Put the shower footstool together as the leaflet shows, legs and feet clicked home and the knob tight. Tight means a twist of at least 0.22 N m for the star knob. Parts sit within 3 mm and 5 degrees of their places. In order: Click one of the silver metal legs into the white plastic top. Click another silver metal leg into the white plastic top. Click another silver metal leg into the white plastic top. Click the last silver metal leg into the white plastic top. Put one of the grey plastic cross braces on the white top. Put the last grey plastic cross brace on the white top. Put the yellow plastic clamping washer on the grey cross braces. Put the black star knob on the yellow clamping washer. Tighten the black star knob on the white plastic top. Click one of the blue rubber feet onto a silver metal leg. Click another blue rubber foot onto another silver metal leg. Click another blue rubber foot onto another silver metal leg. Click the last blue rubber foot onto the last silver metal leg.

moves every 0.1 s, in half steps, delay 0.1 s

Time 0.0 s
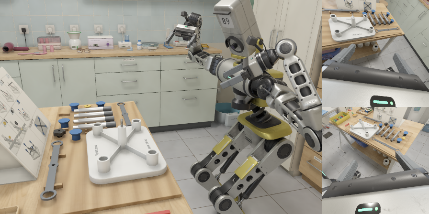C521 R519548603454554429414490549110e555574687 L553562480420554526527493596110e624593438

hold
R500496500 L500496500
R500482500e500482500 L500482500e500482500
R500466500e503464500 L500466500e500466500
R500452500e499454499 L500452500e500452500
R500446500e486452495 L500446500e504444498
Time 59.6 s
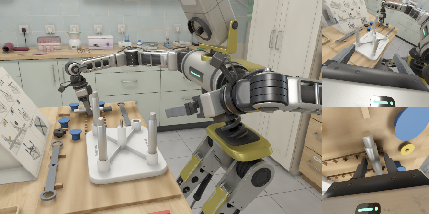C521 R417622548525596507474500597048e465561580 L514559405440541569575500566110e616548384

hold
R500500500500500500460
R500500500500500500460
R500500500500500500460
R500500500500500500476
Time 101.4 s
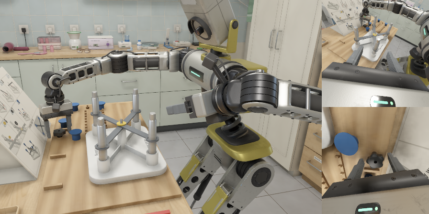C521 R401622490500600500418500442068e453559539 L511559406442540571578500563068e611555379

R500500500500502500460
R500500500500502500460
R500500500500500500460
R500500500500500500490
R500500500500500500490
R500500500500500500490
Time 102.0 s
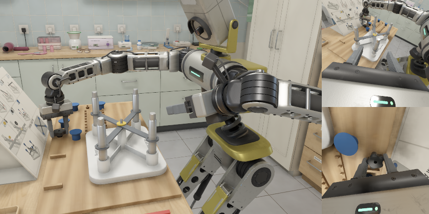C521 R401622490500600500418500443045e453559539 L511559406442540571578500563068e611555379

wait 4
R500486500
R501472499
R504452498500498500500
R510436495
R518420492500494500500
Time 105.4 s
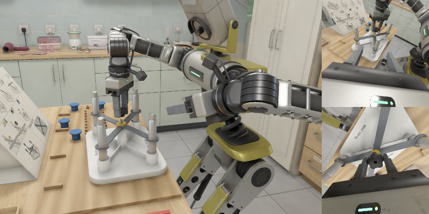C521 R466587460500600500469500405045e457534532 L511559406442540571578500563068e611555379

R500504500
R499510501501500501500
R497516500
R499520499
R500520500
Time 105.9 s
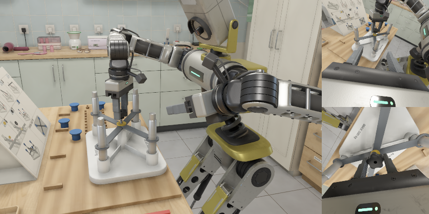C521 R466589460500600501469500405045e457535532 L511559406442540571578500563068e611555379

R501518501
R500514500
R500508500
hold
hold
R500504500500544500500
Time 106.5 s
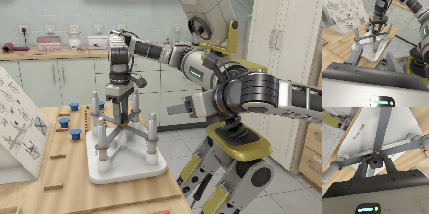C521 R466592460500600501469500405045e456537532 L511559406442540571578500563068e611554379

R500504500500586500500
R500504500499606501500
R500504500499608501500
R500504500499608501500e507478498
R500504500499606501500
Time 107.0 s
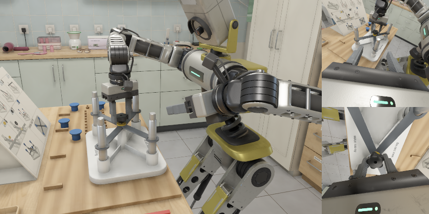C521 R466592460500600500416500446045e457534532 L511559406442540571578500563068e611555379

R500504500500606503500
R500504500500608503500
R500504500500608503500
R500504500500608503500e511474497
R500504500500608503500
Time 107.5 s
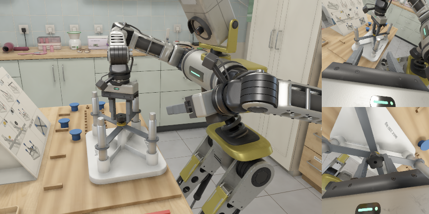C521 R466592460500600500408500539045e459529532 L511559406442540571578500563068e611554379

R500504500501606501500
R500504500501606501500
R500504500501608501500e515470492
R500504500501608501500
R500504500501608501500
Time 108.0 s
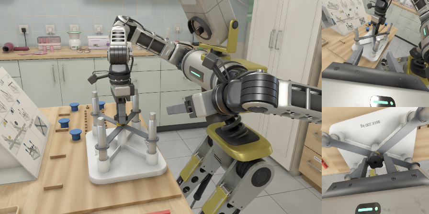C521 R466593460500600500481500598045e462523531 L511559406442540571578500563068e611554379

R500504500501608501500
R500504500501608501500
R500504500501606501500
R500504500501600501500
R500504500500564500500
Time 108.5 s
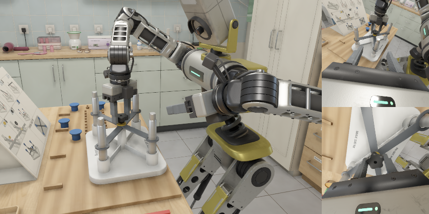C521 R466593460499600500570501571045e466516529 L511559406442540571578500563068e611554379

R500504500500526500500
hold
hold
R500504500501500499515
hold
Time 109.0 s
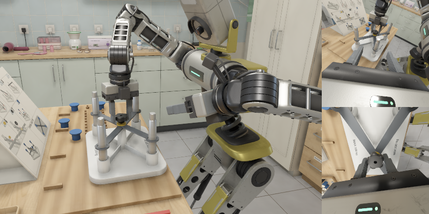C521 R466593460499600500588501548045e468513528 L511559406442540571578500563068e611554379

R500500497500500500500
R501498499
R500500500500492500500
R500500500500456500500
R500500500500420500500
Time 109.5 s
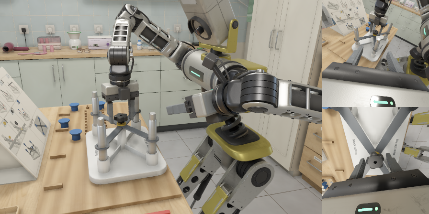C521 R466593460500600501586500550060e467514528 L511559406442540571578500563068e611554379

R500500500500400500500
R500500500500396500500e486522506
R500500500500394500500
R500500500500394500500
R499500501501396499500
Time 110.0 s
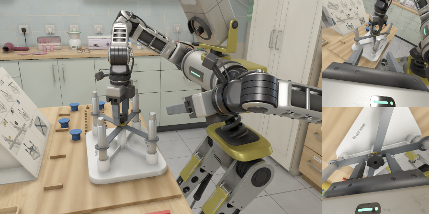C521 R466593460499600500518500598060e463520530 L511559406442540571578500563068e611555379

R500500500501396499500
R500500500500394500500
R500502500500394500500
R500502500500396500500e492518503
R500500500500396500500
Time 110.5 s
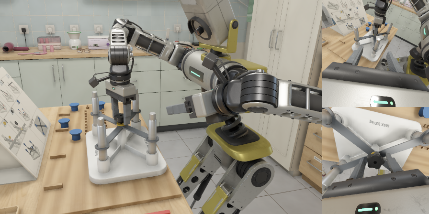C521 R466593460499600501429499571060e459527531 L511559406442540571578500563068e611554379

R500500500501394499500
R500500500501394499500
R500500500500396500500
R500500500500396500500
R500500500501394499500e496514499
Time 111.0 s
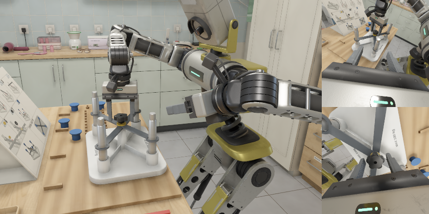C521 R466593460499600500402499482060e457533532 L511559406442540571578500563068e611554379

R499500499501394499500
R500500500500394500500
R500500500500396500500
R500500500501396499500
R501500499501394499500
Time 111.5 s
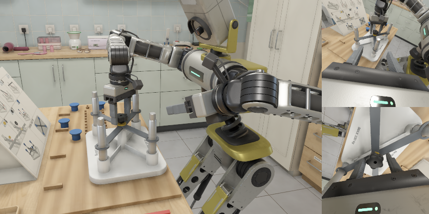C521 R466593460499600500459500409060e456537532 L511559406442540571578500563068e611554379

R500502500500394500500e497510500
R500500500500396500500
R500500500501396499500
R500502500501402499500
R500500500500438500500
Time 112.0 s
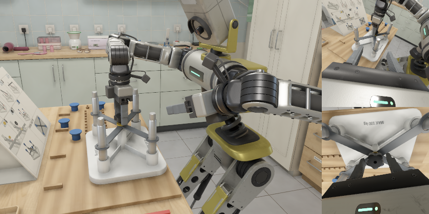C521 R466593460499600501551501414060e455541531 L511559406442540571578500563068e611554379

R500500500500476500500
hold
hold
R501500501500500500460
R500500500500500500460
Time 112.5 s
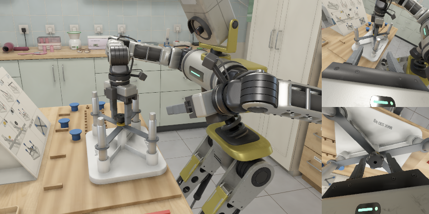C521 R466593460500600501573501432060e455542531 L511559406442540571578500563068e611554379

R500500500500500500460
R500500500500502500490
R500500500500508500490
R500500500500544500490
R500500500499584501500
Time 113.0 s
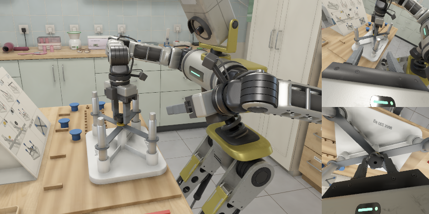C521 R466593460500600501572501430045e455542531 L511559406442540571578500563068e611554379

R500500500499604501500e504480501
R500500500499608501500
R500500500499610501500
R500500500499610501500
R500500500499608501500
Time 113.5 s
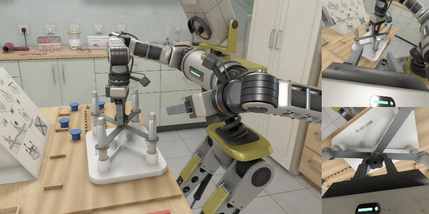C521 R466593460500600501491501400045e456538532 L511559406442540571578500563068e611554379

R500500500499608501500e507478498
R500498500500608503500
R500498500500608503500
R500498500500610503500
R500498500500610503500
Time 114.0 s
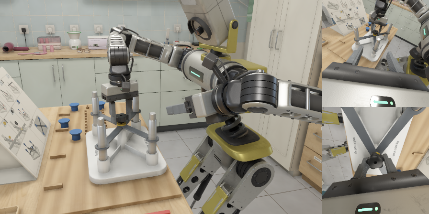C521 R466593460500600501412500453045e457534532 L511559406442540571578500563068e611555379

R500498500500608503500
R500498500500608503500e510474498
R500498500500608503500
R500498500500608503500
R500498500500610503500
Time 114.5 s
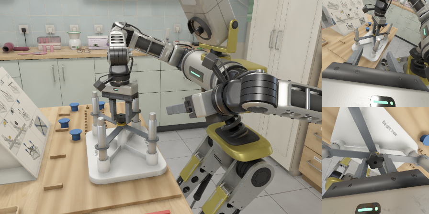C521 R466593460501600500413501549045e459529532 L511559406442540571578500563068e611555379

R500498500502610504500
R500498500503608503500e516468491
R500498500501608501500
R500498500501610501500
R500498500501610501500
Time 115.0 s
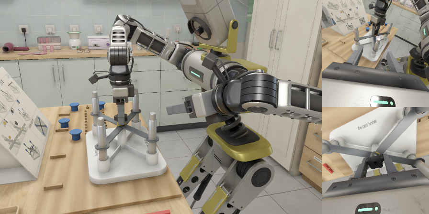C521 R466593460500600499494501600045e462522531 L511559406442540571578500563068e611555379

R500498500501608501500
R500498500501608501500
R500498500503608500500
R500498500500602500500e523468486
R500498500500564500500
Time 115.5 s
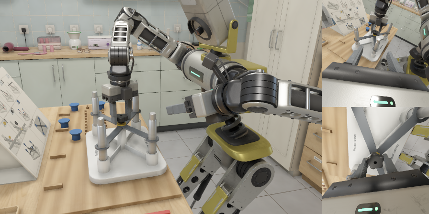C521 R466593460499600500580501559045e466515529 L511559406442540571578500563068e611555379

R500498500501524499500
hold
hold
R500498500500500500515
hold
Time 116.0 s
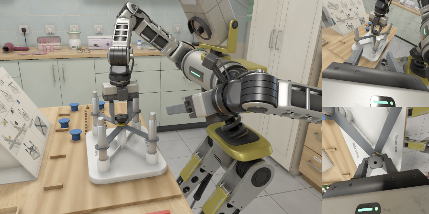C521 R466593460499600500594501534045e468512528 L511559406442540571578500563068e611554379

hold
R500500500501500499500
R500500500501492499500
R500500500501454499500
R500500500500414500500
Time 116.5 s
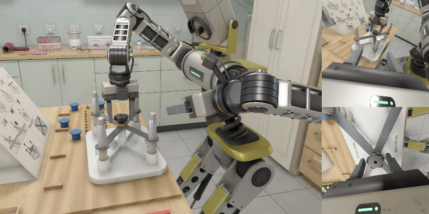C521 R466593460500600500593500536060e468513528 L511559406442540571578500563068e611554379

R500502500500396500500
R501502501500392500500
R500500500500390500500
R500500500500390500500
R500500500501390499500
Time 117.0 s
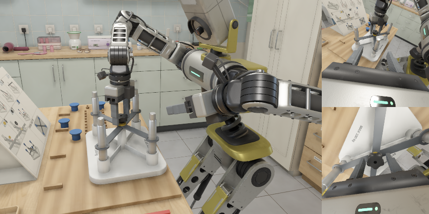C521 R466593460499600500530500595060e463520530 L511559406442540571578500563068e611554379

R500500500501390499500
R500500500500390500500e490520502
R500500500500390500500
R500500500500390500500
R500500500500390500500
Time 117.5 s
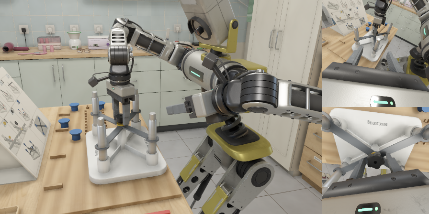C521 R466593460500600501435499576060e460527531 L511559406442540571578500563068e611554379

R500500500500390500500
R500500500500390500500
R500500500501390499500e494516500
R500500500501390499500
R500500500501390499500
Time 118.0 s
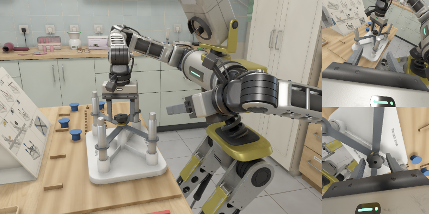C521 R466593460499600500401499485060e457533532 L511559406442540571578500563068e611554379

R500500500500390500500
R500502500500390500500
R500500500500390500500
R500500500501392499500e497510500
R500500500501392499500
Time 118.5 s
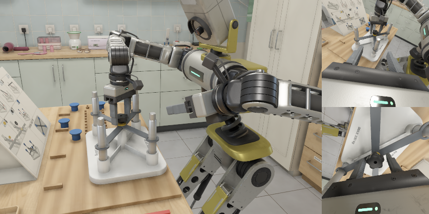C521 R466593460499600500460500408060e456538532 L511559406442540571578500563068e611554379

R500502500501390499500
R500500500500390500500
R500500500500390500500
R500500500500390500500
R500500500501390499500
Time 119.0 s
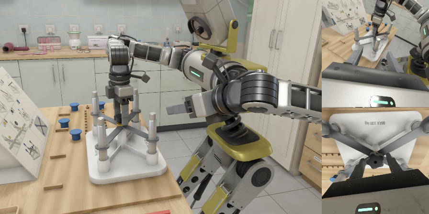C521 R466593460499600500556501417060e455542531 L511559406442540571578500563068e611554379

R500500500501398499500e499506501
R500500500500434500500
R500500500
R500500500500496500500
hold
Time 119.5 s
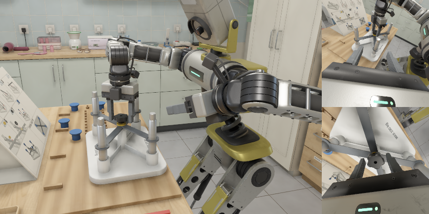C521 R466593460500600500596501472060e455543531 L511559406442540571578500563068e611554379

R500500500500500500460
R500500500500500500460
R500500500500500500460
R500500500500500500490
R500500500500524500490
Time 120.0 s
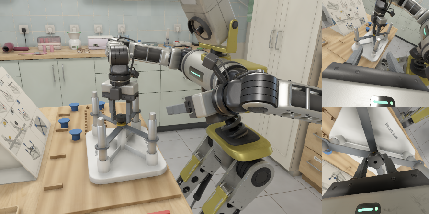C521 R466593460500600500596500472045e455543531 L511559406442540571578500563068e611554379

R500500500500568500490
R500500500500600500500
R500500500500610500500
R500500500499610501500
R500500500500610503500e504480501
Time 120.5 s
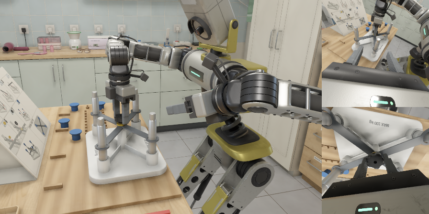C521 R466593460500600500554500416045e455542531 L511559406442540571578500563068e611554379

R500500500501610501500
R500500500500610500500
R500500500500610503500
R500500500501610501500
R500500500500610500500e506478500
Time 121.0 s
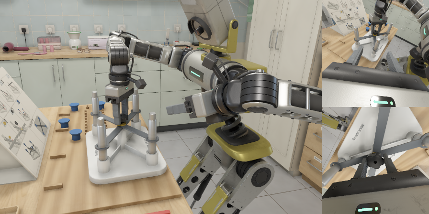C521 R466593460499600501457500410045e456538532 L511559406442540571578500563068e611555379

R500500500499610501500
R500500500499610501500
R500500500499610501500
R500500500500612503500
R500498500500612503500
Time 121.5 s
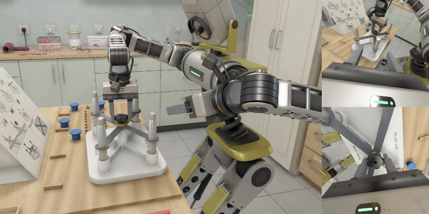C521 R466593460500600500401500488045e457533532 L511559406442540571578500563068e611554379

R500498500500610503500e510474498
R500498500500610503500
R500498500500610503500
R500498500500610503500
R500498500500610503500e514472494
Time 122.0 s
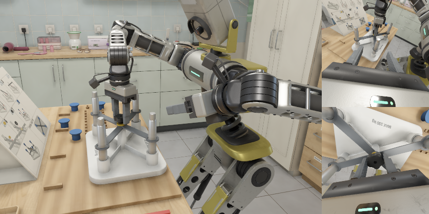C521 R466593460500600500438500578045e459528532 L511559406442540571578500563068e611554379

R500498500501610501500
R500498500501610501500
R500498500501610501500e519466490
R500498500501610501500
R500498500501612501500
